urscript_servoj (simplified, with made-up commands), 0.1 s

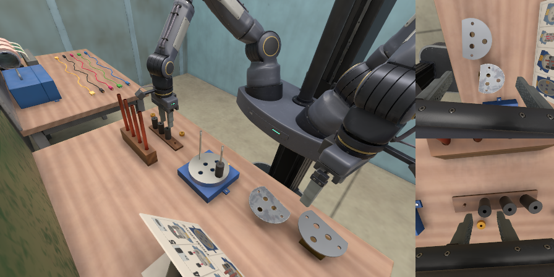R joints 13 45 11 99 -43 44 16, 482 -228 96, -1 0 -100, 22 -98 0, 41. L joints -4 8 -22 124 -23 45 89, 330 317 214, 0 0 -100, 100 1 0, 110. Torso joints 500. Base. Camera 694 397 552, -43 -64 -64, -86 52 5
right: servoj([0.2209, 0.7937, 0.1973, 1.7258, -0.7528, 0.7595, 0.2876])
right: rq_move(160)
left: servoj([-0.0771, 0.1416, -0.3851, 2.1597, -0.3958, 0.7822, 1.5510])
left: rq_move(0)
set_torso([0.500])
set_base([0.000, 0.000, 0.0000])

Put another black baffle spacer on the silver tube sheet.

right: servoj([0.2173, 0.8392, 0.1705, 1.7213, -0.7806, 0.7106, 0.3092])
